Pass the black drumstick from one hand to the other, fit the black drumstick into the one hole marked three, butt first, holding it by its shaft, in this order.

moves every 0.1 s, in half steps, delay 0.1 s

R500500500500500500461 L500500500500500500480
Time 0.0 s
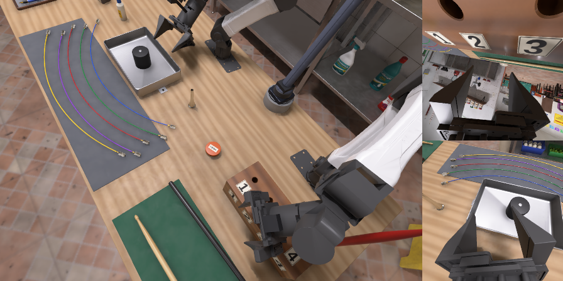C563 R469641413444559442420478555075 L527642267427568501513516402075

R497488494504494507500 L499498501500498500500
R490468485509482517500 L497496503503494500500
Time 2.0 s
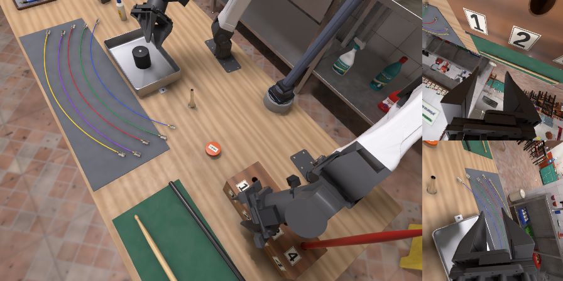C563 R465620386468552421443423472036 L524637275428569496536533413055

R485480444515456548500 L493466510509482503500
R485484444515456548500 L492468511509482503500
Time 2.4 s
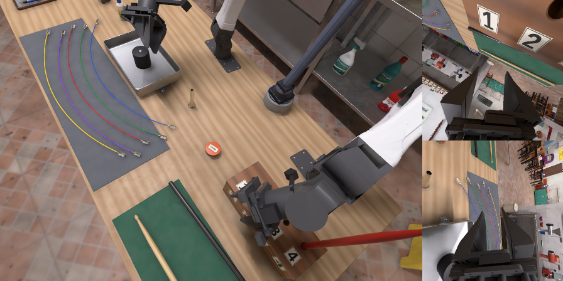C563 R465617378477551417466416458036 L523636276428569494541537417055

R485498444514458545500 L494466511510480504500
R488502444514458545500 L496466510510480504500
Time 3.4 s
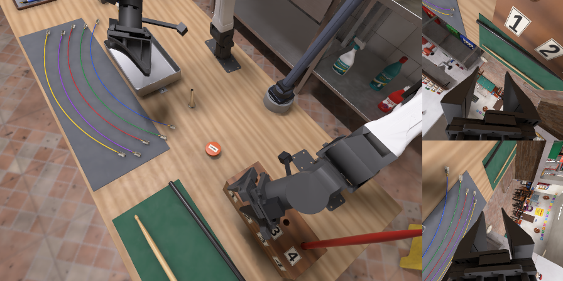C563 R466618355497554416529420448036 L521632280428568490554547430055

R504530439512458542500 L494468509510482504500
R505530438512458542500 L494468509510480504500
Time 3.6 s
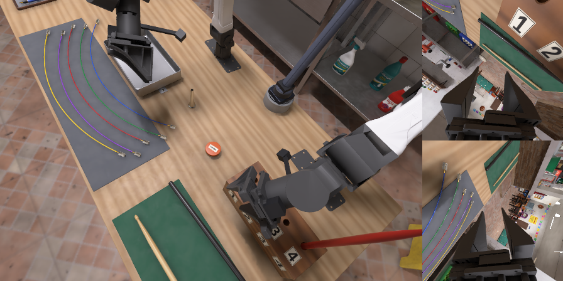C563 R467619350501555416541424450036 L521631280428568489556549433055

R505532438510458544500 L496468507510480504500
R505534438510458544500 L496468507510480504500
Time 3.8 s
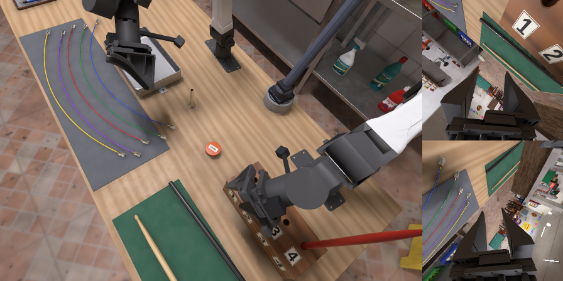C563 R468621345505556417553428454036 L521630281428568489558550436055

R507536436510458544500 L496468507510480504500
R507538436510458544500 L496468507510482504500
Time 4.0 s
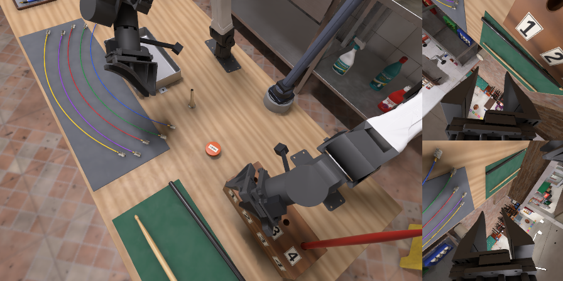C563 R470622340508557418564434460036 L520630281428569488560552439055

R508538435507458544500 L496468507509482506500
R509540436507458544500 L496468504509482506500
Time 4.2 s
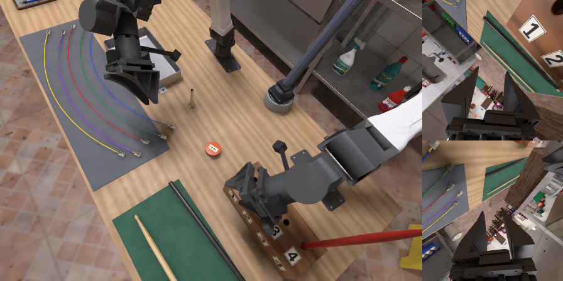C563 R471624335510559420573441466036 L520629282429569487562554443055

R512542436507458544500 L497468506509482506500
R512542436506458545500 L496468504511482506500
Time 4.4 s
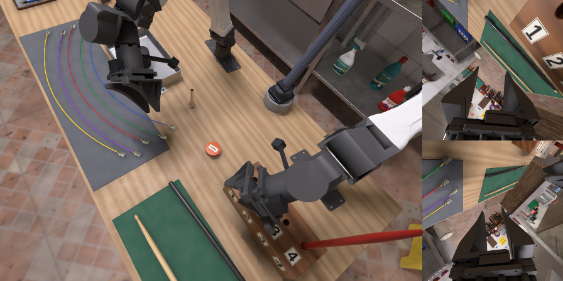C563 R472626330513560421581448474036 L520628282429569486563555446055

R514544435506458545500 L494468506511482506500
R515544436506458545500 L494468506511482506500
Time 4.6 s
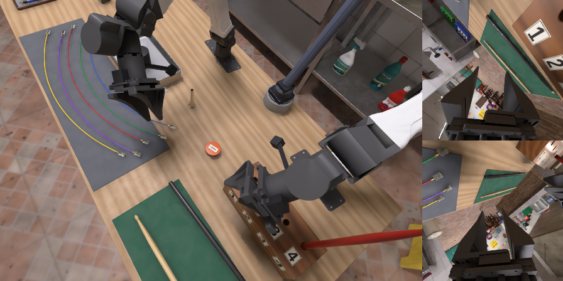C563 R474628325515561422588456483036 L519628282429569486565557449055

R516546438506458545500 L496468507510482504500
R518548436506456545500 L496470507509482506500
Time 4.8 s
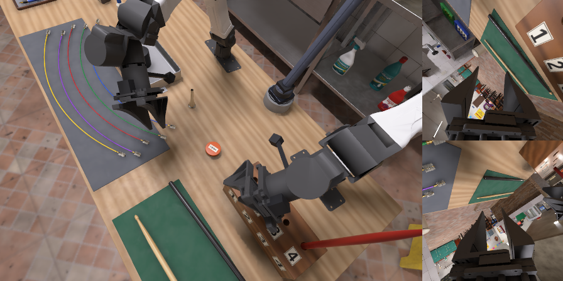C563 R476630320517563424593465492036 L519627283429569485566558453055

R522548438506456545500 L496468507509480506500
R522550438506456545500 L496468504510480507500
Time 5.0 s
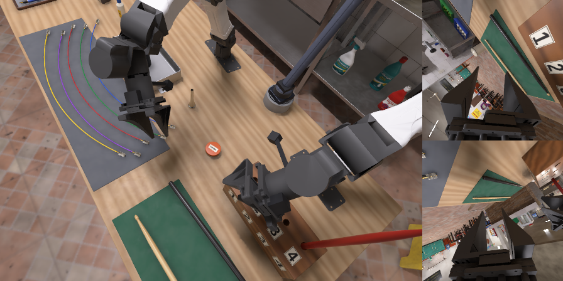C563 R478632315519564425596474501036 L519626283429569485567560456055

R526550439503456545500 L497468503511480506500
R528552440503456545500 L496468501511482506500
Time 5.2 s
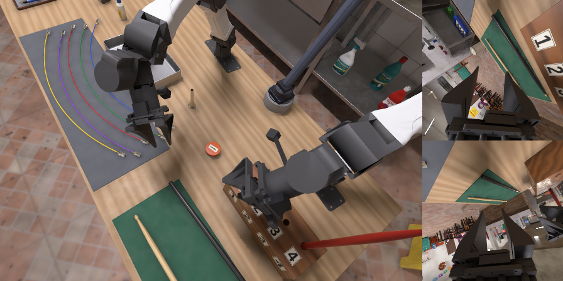C563 R481634310520566427598483512036 L518626284429569484569561460055

R528554440503458545500 L496470501510482504500
R528554440503458545500 L496470504509482506500
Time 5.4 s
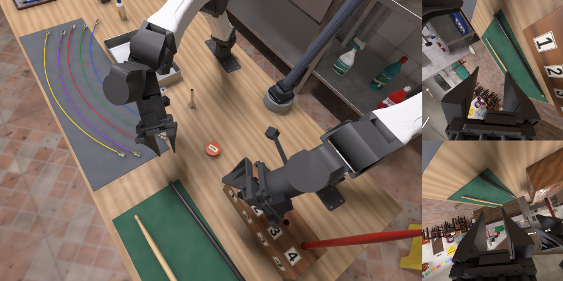C563 R484636306521567429597492522036 L518625284430569483570562464055

R529556439503456545500 L496474504510484504500
R531558440503456545500 L496474504510484504500
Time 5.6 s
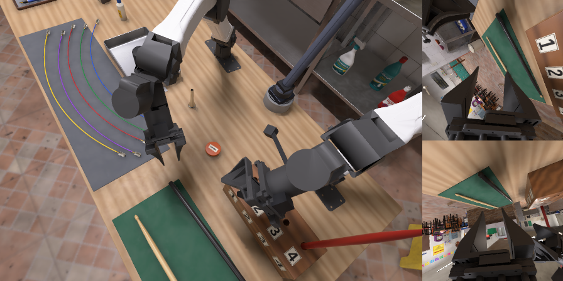C563 R486639301522568430595501531036 L518624284430569482570563468055

R531560443503458545500 L497474503509484506500
R532564447503460542500 L496472501509484506500
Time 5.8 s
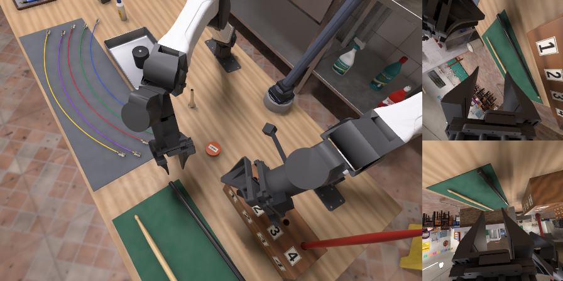C563 R489641296523569432591510541036 L518624284430569482571564471055

R529562447502466538500 L497474503507486504500
R521556445496472533500 L499474501507486504500
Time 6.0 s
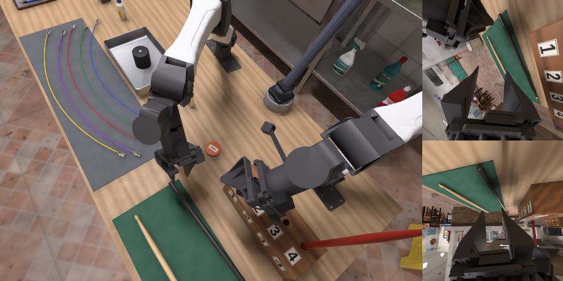C563 R493645292523571433585518549036 L517624284430569482572565475055

R510546450496480527500 L499474501
hold
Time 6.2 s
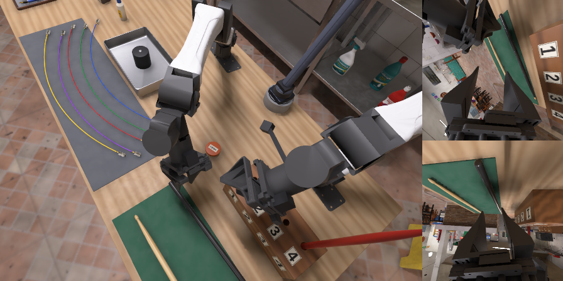C563 R496648289523572435580524555036 L517623284431570481572566478055

R491518472494494514500
hold
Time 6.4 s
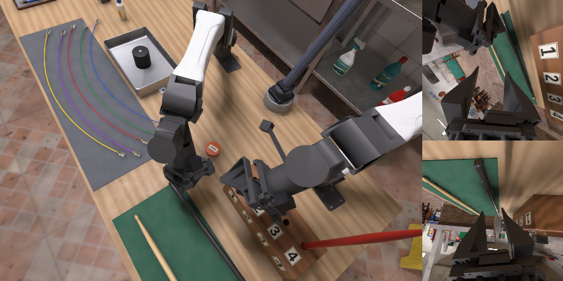C563 R496650287523573435578526557036 L517623284431570481572566479055

hold
R494508483496500507494
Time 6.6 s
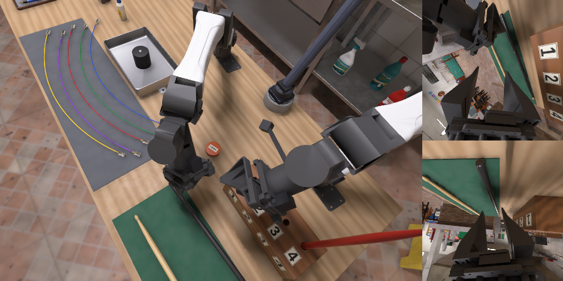C563 R496650287523573435577527557036 L517623284431570481572566480055

R507516482497500500500
R521524473499498493500
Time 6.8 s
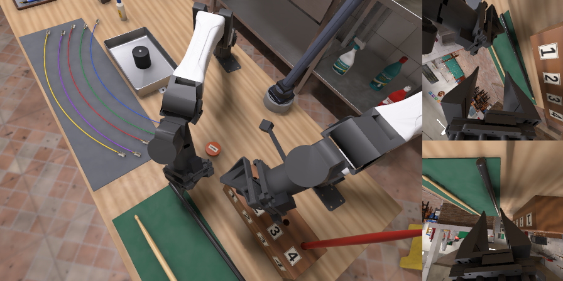C563 R496650287522572435577528557030 L517623284431570481572566480055

R525532457496498493500
R525544443491496494500
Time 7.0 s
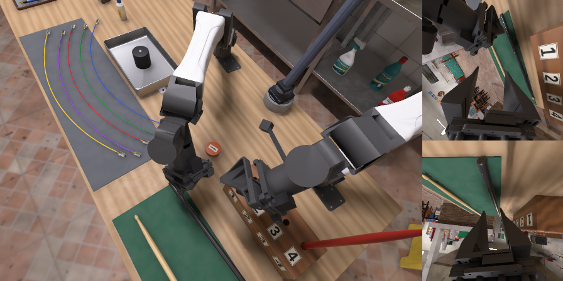C563 R496650286523572434577528557030 L517623284431570481572566480055

R522570455497496494500
R515592473503496494500
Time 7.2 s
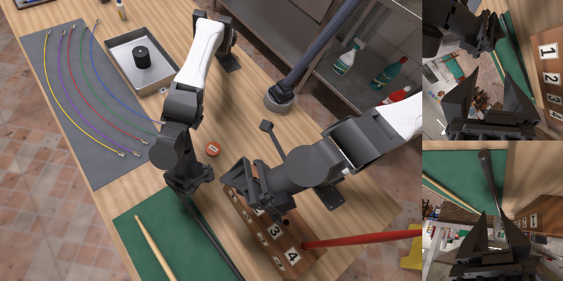C563 R497652282523571433577529557030 L517623284431570481572566480055

R507590484
R501576490503498494500
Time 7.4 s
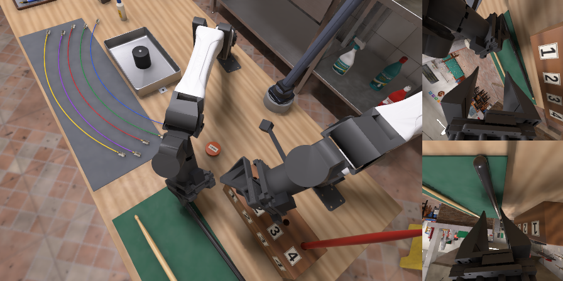C563 R498658281524572434577528558030 L517623284431570481572566480055

R500560492
R501554493
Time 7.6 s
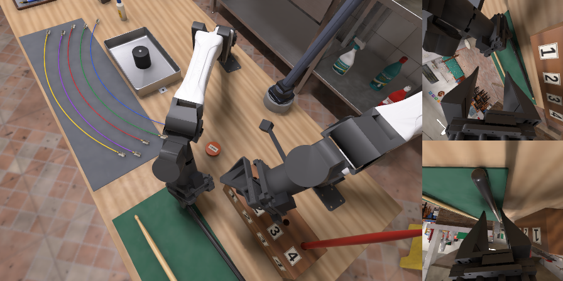C563 R497660280524572434577528558030 L517623284431570481572566480055

R503558494
R504562501506498494500
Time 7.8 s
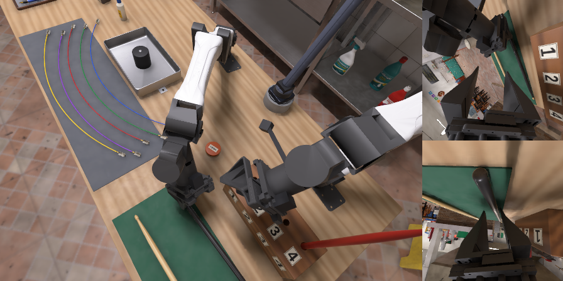C563 R497661280524571433577529557030 L517623284431570481572566480055

R504562504
hold
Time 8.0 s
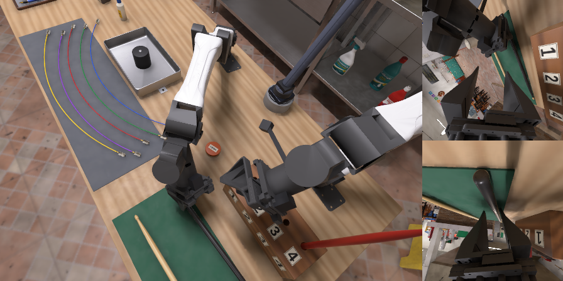C563 R497662279524570433577529557030 L517623284431570481572566480055

hold
hold
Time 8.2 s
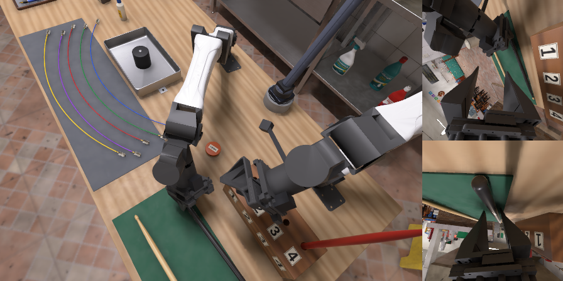C563 R497663279524571434577528557030 L517623284431570481572566480055

R504550504504498496489
R504554504
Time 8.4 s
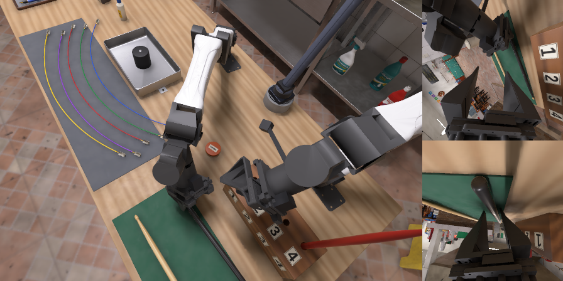C563 R497663279524571434577528557030 L517623284431570481572566480055

hold
hold
